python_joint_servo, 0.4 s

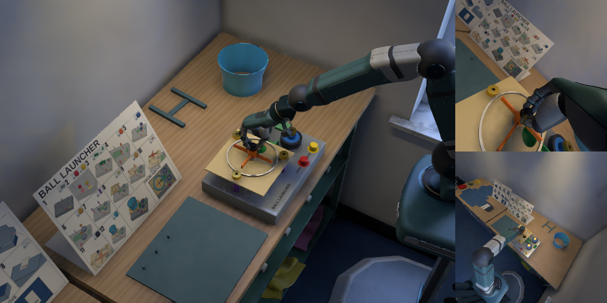R joints -10 16 112 12 9, 603 117 1006, 3 10 -99, 100 5 3, 12, tips 15 32 124, 24 59 125, 5 59 123. Torso joints 602. Base. Camera 190 1210 2249, 28 -62 -74, -91 -42 0
arm.servo_j([-0.176, 0.288, 1.958, 0.214, 0.153])
arm.gripper.move(0.012)
arm.move_thumb(0.015, 0.032, 0.124)
arm.move_index(0.024, 0.059, 0.125)
arm.move_middle(0.005, 0.059, 0.123)
torso.move(0.602)
base.move(0.000, 0.000, 0.000)

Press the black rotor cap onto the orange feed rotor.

arm.servo_j([-0.178, 0.284, 1.955, 0.230, 0.160])
arm.gripper.move(0.000)
arm.move_thumb(0.018, 0.060, 0.113)
arm.move_index(0.021, 0.044, 0.119)
arm.move_middle(0.005, 0.048, 0.120)
